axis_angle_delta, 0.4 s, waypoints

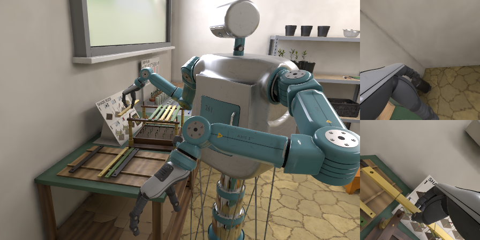R 148 -693 1057, 0 0 -100, 70 -72 0, 13, tips 14 33 126, 22 61 127, 4 61 126. L 515 211 1052, 0 0 -100, -100 0 0, 96, tips 15 12 123, 21 -106 124, 4 -106 125. Base. Camera 770 628 1456, -57 -76 -32, -80 60 3

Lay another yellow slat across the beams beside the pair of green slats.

right position: -12.2 -1.3 -0.9; rotation: -0.18 0.05 0.98 0.8; gripper: 0.0; thumb: 0.0 1.6 -0.4; index: -0.1 -0.7 -0.2; middle: 0.0 -0.8 -0.3
left position: 0.0 0.0 0.0
